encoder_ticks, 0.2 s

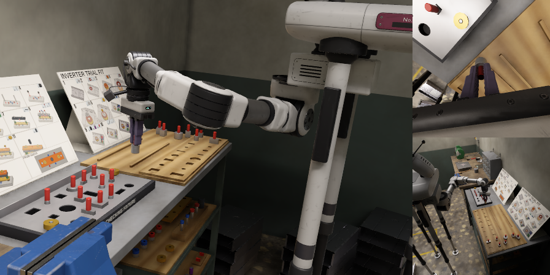R joints -80 98 79 114 78 97 76, 648 164 975, 0 0 -100, 93 -37 0, 11. Torso joints 616. Camera -30 1107 1294, 42 -87 -25, -89 -45 9
1141,3157,2950,3344,2941,3147,2911,11,616

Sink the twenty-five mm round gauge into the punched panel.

1056,3147,2942,3355,2945,3160,2986,0,617
